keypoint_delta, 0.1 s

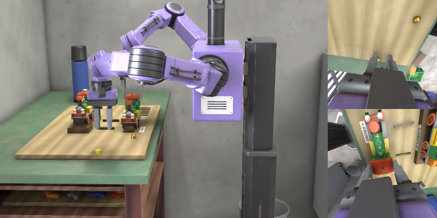R -134 386 1828, -1 100 1, -100 -1 7, 60. L -211 426 1516, 0 100 1, 100 0 -8, 29. Base. Camera 526, 0 24 97, 100 2 0

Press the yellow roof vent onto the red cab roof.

R500500500490500501510500500 L486524458499500498499500497 B500500500
